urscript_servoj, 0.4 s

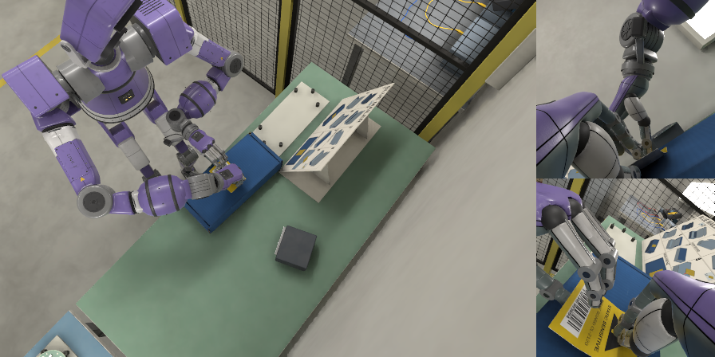R joints 87 17 -85 84 88 -49 -32, 454 115 83, 0 8 -100, -1 100 8, 0, tips 14 45 123, 21 49 125, 5 50 124, -13 51 122. L joints 32 41 -78 127 -72 -87 92, 383 111 103, 79 11 -60, -59 -8 -80, 21, tips 15 -27 124, 21 -63 125, 4 -63 125, -13 -64 122. Torso joints 473. Base. Camera 869 -97 1349, -25 23 -94, 64 77 2
servoj([1.5249, 0.2974, -1.4863, 1.4681, 1.5430, -0.8468, -0.5580]) # right
rq_move(255) # right
set_thumb([0.014, 0.045, 0.123]) # right
set_index([0.021, 0.049, 0.125]) # right
set_middle([0.005, 0.050, 0.124]) # right
set_ring([-0.013, 0.051, 0.122]) # right
servoj([0.5510, 0.7174, -1.3552, 2.2082, -1.2479, -1.5243, 1.6070]) # left
rq_move(199) # left
set_thumb([0.015, -0.027, 0.124]) # left
set_index([0.021, -0.063, 0.125]) # left
set_middle([0.004, -0.063, 0.125]) # left
set_ring([-0.013, -0.064, 0.122]) # left
set_torso([0.473])
set_base([0.000, 0.000, 0.0000])

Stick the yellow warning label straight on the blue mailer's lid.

servoj([1.5166, 0.3173, -1.5032, 1.5339, 1.4963, -0.8332, -0.4953]) # right
set_thumb([0.018, 0.070, 0.110]) # right
set_index([0.020, 0.033, 0.117]) # right
set_middle([0.005, 0.042, 0.121]) # right
servoj([0.5105, 0.7200, -1.3760, 2.2339, -1.2975, -1.5490, 1.5964]) # left
rq_move(206) # left
set_thumb([0.015, -0.030, 0.125]) # left
set_middle([0.004, -0.064, 0.125]) # left
